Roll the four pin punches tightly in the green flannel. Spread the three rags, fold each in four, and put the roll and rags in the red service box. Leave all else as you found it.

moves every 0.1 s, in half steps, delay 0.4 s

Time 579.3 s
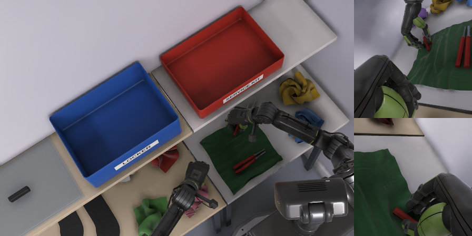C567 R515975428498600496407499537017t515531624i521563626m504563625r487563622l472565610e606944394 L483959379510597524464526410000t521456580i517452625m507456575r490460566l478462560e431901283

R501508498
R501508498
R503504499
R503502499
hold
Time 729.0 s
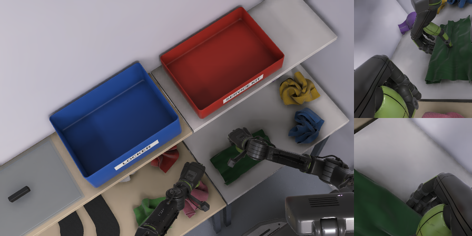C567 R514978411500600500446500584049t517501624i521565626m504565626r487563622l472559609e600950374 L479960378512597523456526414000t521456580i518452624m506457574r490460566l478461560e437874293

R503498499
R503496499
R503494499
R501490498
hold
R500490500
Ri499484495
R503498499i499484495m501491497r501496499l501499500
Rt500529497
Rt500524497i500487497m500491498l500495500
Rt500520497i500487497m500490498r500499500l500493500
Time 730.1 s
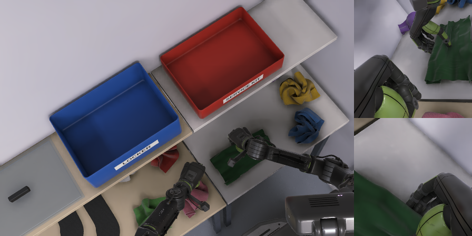C567 R514977411500600500446500584047t517502624i521565626m504564626r487562622l472559609e600950375 L479960378512597523456526414000t521456580i518452624m506457574r490460566l478461560e437874292

Rt501521496i500485496m500489497
Rt501523496i499485496m501488497l500495500
Rt501526495i499484495m500487496r500499500l500496500
Rt501527494i498483494
Rt501530493i498482493m500485494r500499500
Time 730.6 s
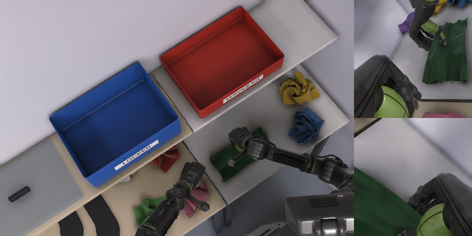C567 R514976411500600500446500584028t516515624i521557625m504559626r488558621l472555610e600950375 L479960378512597523456526414000t521456580i518452624m506457574r490460566l478461560e437874293

Rt502531492i498482493m502485494r500498500
Rt502531493m502484494
Rt502532493i500482493
R504512500t501526495i502486495m501486495r500499500
R504510500t500520497i503491497m503488496
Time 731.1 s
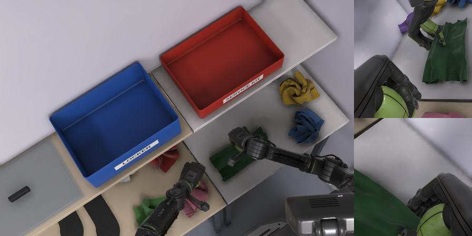C567 R514975411499600500446499584025t516515624i521553626m503557627r488557621l472549610e599950375 L479960378512597523456526414000t521456580i518452624m506457574r490460566l478461560e437874293

R504508500t499514498i502496499m503490496r500501500
R505506498t499514498i502497499r500501500
R504504497
R504502497
Rm501491496
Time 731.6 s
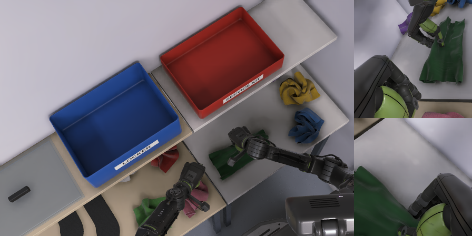C567 R514975411500600500446499584016t517519624i519545624m502554628r488555621l472549610e599950375 L479960378512597523456526414000t521456580i518452624m506457574r490460566l478461560e437874293

R505500498
Ri499497499
hold
hold
hold
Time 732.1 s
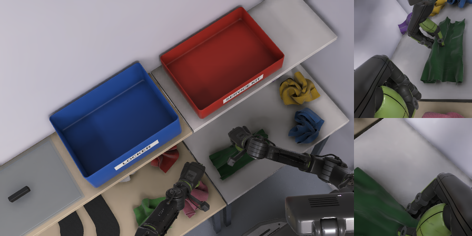C567 R514975411500600500446500584016t517518625i521546624m503554628r488556621l472549610e599950375 L479960378512597523456526414000t521456580i518452624m506457574r490460566l478461560e437874293

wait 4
Rt498513498i500498499m501492496r500501500l500501500
Rt498510499i501507502m500500497r500506501l499505500
Rt498506500i501517503m500510498r500510501l498517501
Rt497504499i500523501m500513498r500510500l500524500
Rt498504499i500522499m501514498r500510500l501518500
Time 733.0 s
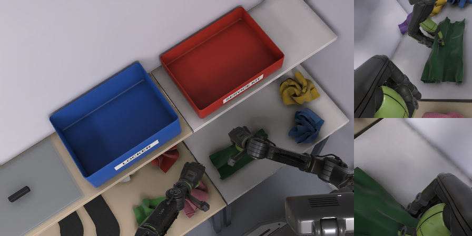C567 R514975411500600500446500584016t518519625i521546624m504554629r488556621l472549610e599950375 L479960378512597523456526414000t521456580i518452624m506457574r490460566l478461560e437874292

Ri499515496m501509498r500506500l502508499
Ri500509498m500504499l501502499
Ri500501501
R501498498t500501500i500504501m500501500r500499500l500499500
Rt500506500i500500501m500499500r500498500l500498500
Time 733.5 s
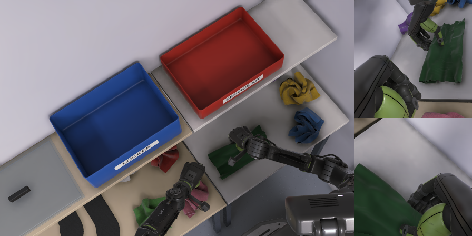C567 R514975411500600500446500584030t515523624i521567625m504569626r488568621l472572610e599950375 L479960378512597523456526414000t521456580i518452624m506457574r490460566l478461560e437874292

Rt501512497i500497499m500497499
Rt501517496i500492499m500496499
Rt501511497i500494499r500498500l500499500
Rt500502500i500499500l500498500
Rt500496502r500497500l500497500
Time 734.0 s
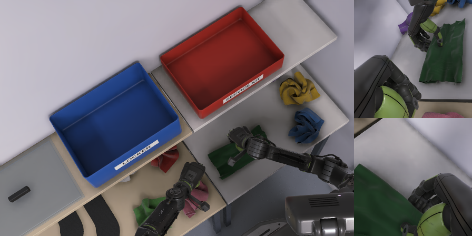C567 R514975411500600500446500584030t515527624i521573625m504571625r488569622l472571609e599950375 L479960378512597523456526414000t521456580i518452624m506457574r490460566l478461560e437874292

Rt500495502i500502501m500500501
Rt500495502
Rr500499500l500499500
Rm500499500r500499500l500498500
Rt500498501
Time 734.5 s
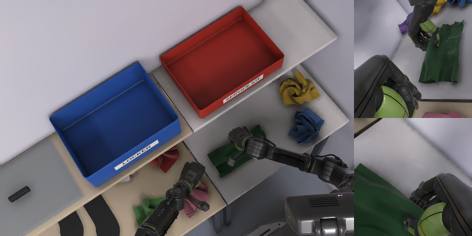C567 R514975411500600500446500584015t516538622i521568624m504568624r488566622l472569609e599950375 L479960378512597523456526414000t521456580i518452624m506457574r490460566l478461560e437874292

Rr500499500
R503494499r500499500
R503488499m500499500
R503478499r500499500l500499500
R503470499
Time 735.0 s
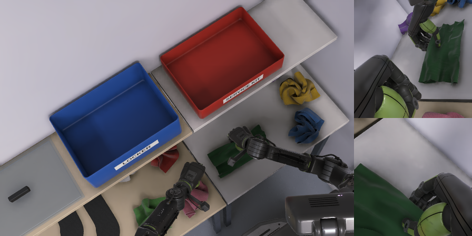C567 R514975411500600500446500584020t516533624i521569625m504567625r488564622l472566609e599950375 L479960378512597523456526414000t521456580i518452624m506457574r490460566l478461560e437874292

R506468501502498501500
R513472505t500492500m500504500r500507500l500508500
R526476510502496501500
R539478517503492502500
R550482521504490505500
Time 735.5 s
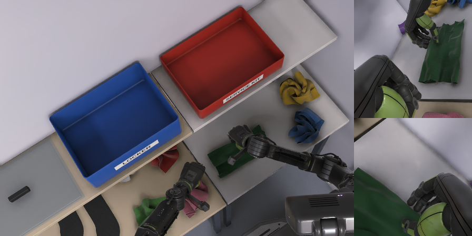C567 R514970411500600500446500584021t515532624i521569625m504566625r488563622l472565609e598949376 L479960378512597523456526414000t521456580i518452624m506457574r490460566l478461560e437874292

R561486527506488506500r500501500
R564486529506488506500
R567486528506488506500
R567488528506488506500e585476508
R566488530506486506500
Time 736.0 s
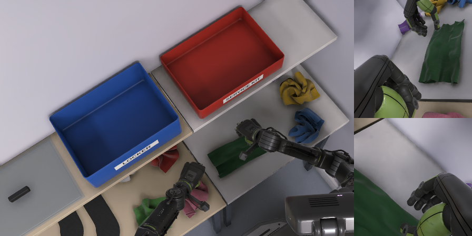C567 R522965414498600503442497581030t515524624i521569625m504570625r488570622l472573609e606948379 L479960378512597523456526414000t521456580i518452624m506457574r490460566l478461560e437874292

R566486530506486506500
R566488530507488504500
R557490525507490504500
R543490517504492505500
R526492510503494502500
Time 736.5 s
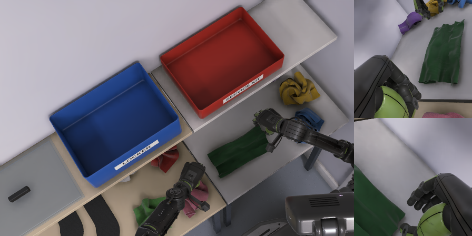C567 R541962424491599508431488572031t515524624i521569625m504570625r488570622l472573609e629943381 L479960378512597523456526414000t521456580i518452624m506457574r490460566l478461560e437874292

R510496503502498501500
hold
hold
hold
hold
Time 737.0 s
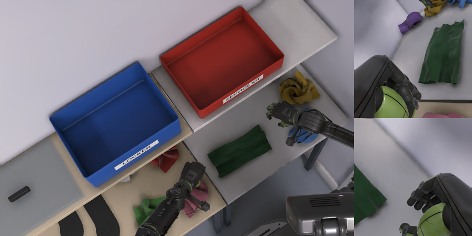C567 R553960430487598512427482566031t515524624i521569625m504570625r488570622l472573609e645935380 L479960378512597523456526414000t521456580i518452624m506457574r490460566l478461560e437874293

hold
hold
R499498497
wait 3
Lt500500503i499496501m500500501
Lt499503520i498480504m499498513r500501506l500501502
Lt496522539i499466504m498488534r499497528l501503516
Lt495545540i501453501m498458547r497469552l499487540
Lt496549524i504457497m499445536r495441548l494453545
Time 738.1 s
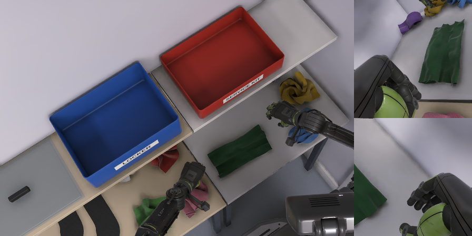C567 R553960430487598512427482566031t515524624i521569625m504570625r488570622l472573609e645935380 L479960378512597523456526414000t521456580i518452624m506457574r490460566l478461560e437874293

Lt498535506i505471495m500452517r497443527l494433525
Lt499518497m500473502r501462505l496450505
Lm500488500r502482498l499476494
Ll500492496
Li500499500m500498500r500496499
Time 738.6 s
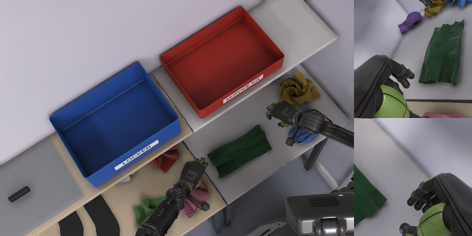C567 R553960430487598512427482566031t515524624i521569625m504570625r488570622l472573609e645935380 L479960378512597523456526414078t516501626i519402626m504412625r486421623l475436607e437874293

Rt500494500i500507500m500506500r500506500l500506500 Lt500490501i500508501m500506499r500505499l500505502
R493500496498502499500t500482500i500518500m500518500r500514500l500517500 L504498505498492499500t500482501i500516501m500512499r500512500l500509504
R485500494497504496500r500514500l501514500 L508498511497484501500t500484501m500512500r500511500l500507504
R476502494496506495500m500511500r500512500 L513500518495478502500t500493500i500510500m500513500r500512500l500506503
R471506491494506494500l501503499 L517500523493472501500t500497500m500506500r500504500l501506503
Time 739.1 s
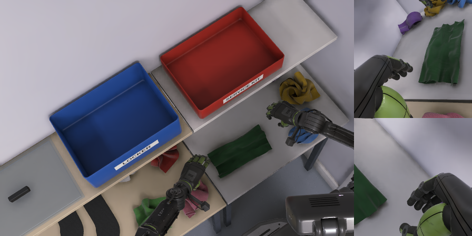C567 R553960430487598512427482566031t515524624i521569625m504570625r488571622l472573609e645935380 L479960378512597523456526414096t515511623i521394624m504394626r488393622l472396603e437874293

R469510490494506494500 L519500527493468501500m500505500r500504500
R471512491494506494500 L519500527495466502500m500502500r500503500
R475512491494506494500 L518500526495468502500
R475514491494506494500 L518498526493468501500
R477518492496506495500 L519498527493468501500e523496554
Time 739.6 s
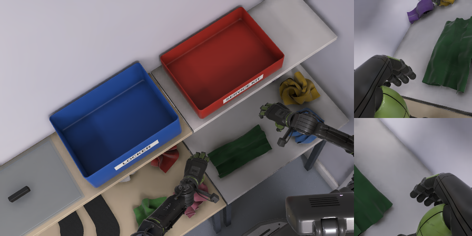C567 R547961428491599509429488570066t515506624i521587625m504587625r488588622l473589609e638938382 L482960383507598520474521406068t515495624i521412625m504411625r488409622l472408608e438873298

R480520491496504495500 L519502527493468501500e526498556
R485518494496504495500 L518504526493468501500e529502555
R487520495 L518510526491468500500
R490520494497502498500 L518518526491468500500
R494520494 L519524524489470499500
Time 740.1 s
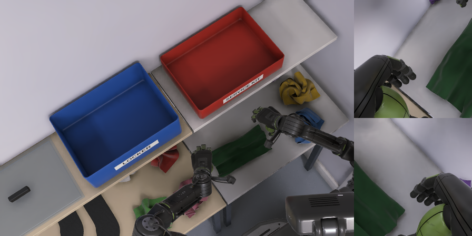C567 R540965426497600504432495574066t515506624i521587625m504587625r488588622l473590609e628942383 L486960390501599515501515401066t515494624i521413625m504412625r488412622l473410609e442874310

R495516497498502499500 L516530520489476499500
R495516497 L514532517492480498500
R497514496 L509532509494486499500
R499512497 L504528505497492498500e519520520
R501508498 L502520501498496499500e510514510
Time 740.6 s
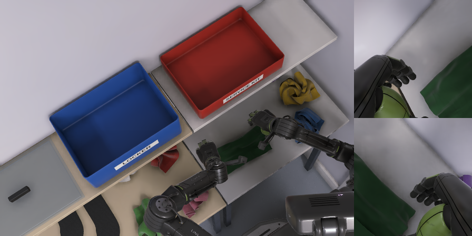C567 R537972425500600500434500575066t515506624i521587625m504587625r488588622l473590609e623944382 L491966398499600505533505406066t515494624i521413626m504412625r488412622l473410609e451877325

R501504498 L501514498e506510506
L499506497
hold
hold
L501498498
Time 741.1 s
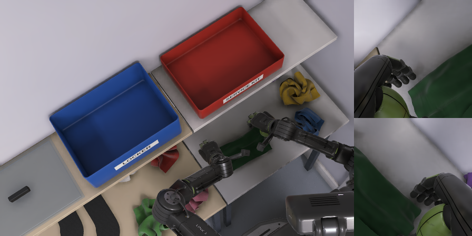C567 R537976424500600500435500576066t515506624i521587625m504587625r488588622l473590609e623945380 L492974400500600500542500409066t515494624i521413626m504412625r488412622l473410609e457883332

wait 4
L499498497
L497498496
hold
hold
hold
R499500497 L500500500
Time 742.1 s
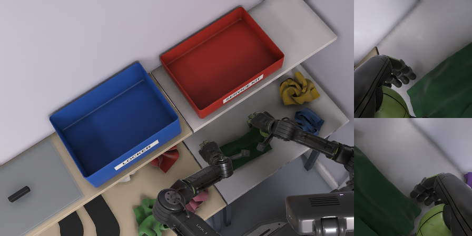C567 R537976424500600500435500576066t515506624i521587625m504587625r488588622l473590609e623945380 L492974400500600500542500409066t515494624i521413626m504412625r488412622l473410609e457884332

R499504497 L500502500
R497506496 L501504498
R497506498 L501506498
R497506498 L502506501
R497504496
L501500498
hold
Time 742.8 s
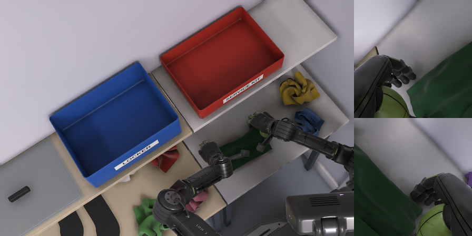C567 R537977424500600500435500576066t515506624i521587625m504587625r488588622l473590609e623945380 L492975400500600500542500409066t515494624i521413626m504412625r488412622l473410609e457884332

L499498497
hold
hold
R501500498 L499500497
R501502498 L499502497
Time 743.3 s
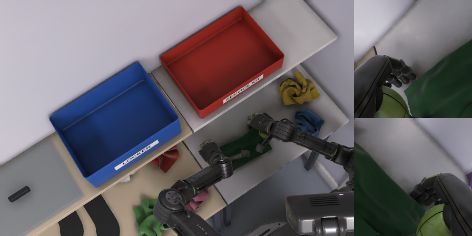C567 R536978424500600500435500576066t515506624i521587625m504587625r488588622l473590609e622945380 L492976400500600500542500409066t515494624i521413626m504412625r488412622l473410609e457885332

R501502498
R501502498 L500502500
R499504497 L501502498
L501502498
hold
Rt500501500
hold
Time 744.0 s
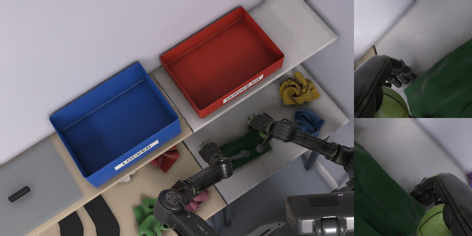C567 R536979424500600500435500576066t515506624i521587625m504587625r488588622l473590609e622945379 L492977400500600500542500409066t515494624i521413626m504412625r488412622l473410609e457886332

hold
Rt500507500i500495500m500495500r500495500l500494500 Lt500494500i500505500m500505500r500505500l500505500
R501502498
Ri500495500m500495500r500495500l500494500 Lt500494500m500505500r500505500l500504500
Rt500506500i500495500m500495500r500495500l500495500 Lt500495500i500505500m500505500r500505500l500504500
Ri500495500m500495500r500495500l500494500 Lt500495500i500505500m500505500r500505500l500505500
Rt500505500i500495500m500495500r500495500l500494500 L499500497i500505500m500505500r500505500
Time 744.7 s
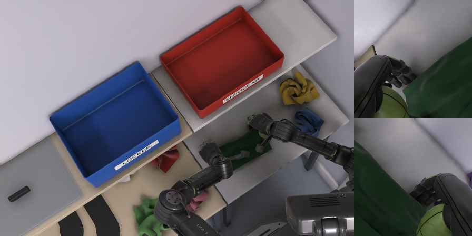C567 R536979424500600500435500576063t515507624i521585625m504585625r488586622l473586609e622946380 L492978400500600500542500409061t515491624i521415626m504415625r488414622l473414609e458886333

Rt500505500i500495500m500495500r500495500l500494500 L499502497t500496500i500505500m500505500r500505500l500505500
Rt500505500i500495500m500495500r500495500l500494500 L501504498t500496500i500505500m500505500r500505500l500505500
Rt501505500i500495500m500495500r500495500l500495500 L501504498i500505500m500505500r500505500l500505500
Rt501505500i500495500m500495500r500495500l500495500 Lt500496500i500505500m500505500r500505500l500505500
Rt501505500i500495500m500495500r500495500l500495500 Lt500496500i500506500m500505500r500505500l500505500
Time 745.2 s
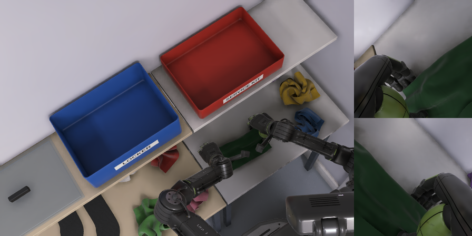C567 R536979424500600500435500576051t514512624i521578625m504578625r488578622l473577609e622945380 L492978400500600500542500409047t515484624i521422626m504422625r488422622l473420609e458887332

Rt500505500i500495500m500495500r500495500l500495500 L499504497t500496500i500506500m500505500r500505500l500505500
Rt500505500i500495500m500495500r500495500l500495500 Lt500496500i500506500m500505500r500505500l500505500
Rt500505500i500495500m500495500r500495500l500496500 Lt500501500i500506499m500505500r500505500l500505500
Rt500505500i500495500m500495500r500495500l500495500 Li500507499m500505500r500505500l500505500
Rt501500500i500495500m500495500r500494500l500496500 L500502496i500506500m500505500r499505500l500505500
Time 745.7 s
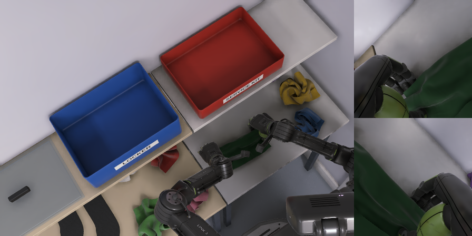C567 R536979424500600500435500576039t515516624i521570625m504570625r488570622l473569609e622945380 L492978401500600500542500409036t515481624i521429626m504430625r488429622l473428609e458887333

R501502498i500495500m500495500r500494500l500496500 Lm500505500r499505500l500505500
Ri500495500m500495500r500494500l500495500 L499502497i500504500m500505500r500505500l500505500
Ri500494500m500495500r500494500 L500504496i500506500m500505500r500506500l500505500
Ri500494500m500495500r500494500l500495500 L500504496m500505500r500506500l500505500
Ri500493500m500495500r500494500l500495500 Li500506500m500505500r500506500l500505500
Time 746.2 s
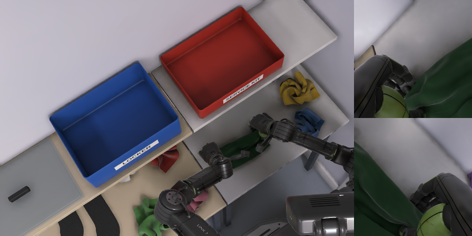C567 R536979424500600500435500576028t515520624i521563626m504562625r488562622l473562609e622945380 L492978400500600500542500409027t515480624i521437625m504438625r487437622l473436609e458887333

Ri500493499m500495500r500494500l500495500 Li500507499m500505500r500506500l500505500
R502502497499500497500i500492499m500495500r500494500l500495500 Li500507499m500505500r500506500l500505500
Ri500492499m500495500r500495499l500495500 Li500506499m500505500r500506500l500505500
R500504496m500495500 Li500505500m500505500l500505500
Rt500510499i500495498m500498499 L500502496i500504499m500505500
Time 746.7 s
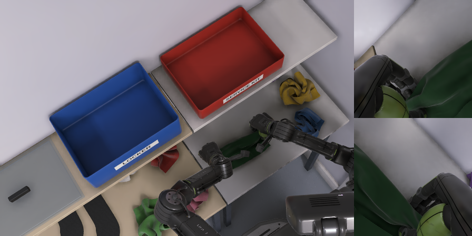C567 R536979425499600500435499576023t515519624i521557626m504556625r488554622l472556609e622945380 L492978401500600501542501409022t515481624i521443626m504444625r487445622l472443609e458887332

Rt501525495i499490496m500496497r500499500 Lt501490499i499502499m500501499
Rt503537488i498484492m501493495 Lt502475495i498509496m500504497
Rt504535487i498482491m501491496 Lt503463488i498515493m501507495
R501500498t504531487i497481490m501491496 L499504497t504465486i498518491m501509495
Rt504531487 Lm501510495
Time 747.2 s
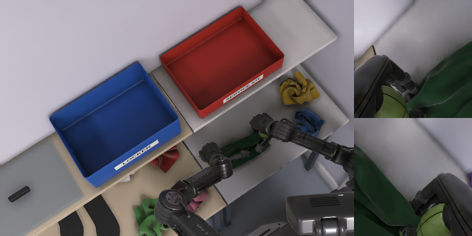C567 R536979424501600500435501576011t515522624i521548625m504548625r488547621l472549609e622945380 L492978401500600500542500409013t515480624i521452625m504453625r487453622l472451609e458887332

R501502498t504532486m500490495 L499502497t504468486i498519490
Rt503532486 Lt504467486m502509496
Lt503466485i497520490
Rt503533485
Lt503466485
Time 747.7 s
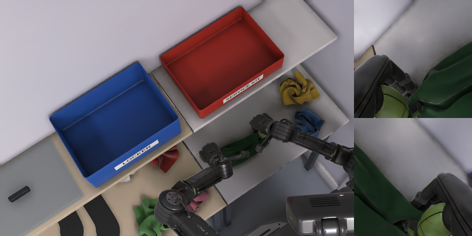C567 R536979424500600500435500576000t516532623i521548625m504546624r488547621l472549609e622946380 L492978400500600500542500409000t516468623i521453625m503454624r487453622l472451609e458887332

Lm500510494
hold
L499502497t503465484
hold
hold
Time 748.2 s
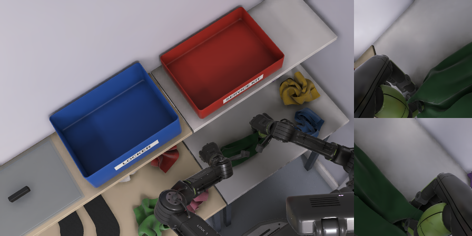C567 R536979424500600500435500576000t516533623i522548625m503545624r488547621l472549609e622946380 L492978400500600500542500409000t516468624i521453625m506454625r487453622l472451609e458887332

hold
hold
L499504497
hold
L499502497
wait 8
L499504497
hold
L499502497
hold
hold
hold
L499500497
R501498498 L499498497
R501496498 L499496497
R501492498 L499492497
R499490497 L499490497
R499488497 L499488497
R499486497 L501488498
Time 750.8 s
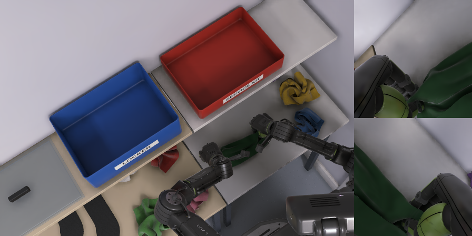C567 R536979424501600500435501576000t516533623i522548625m503545624r488547621l472549609e622946380 L492978400500600500542500409000t516468624i521453625m503455625r487453622l472451609e458887332

R501486498 L501488498
R500490500 L499490497
R500492500
L499494497
Rt503532485
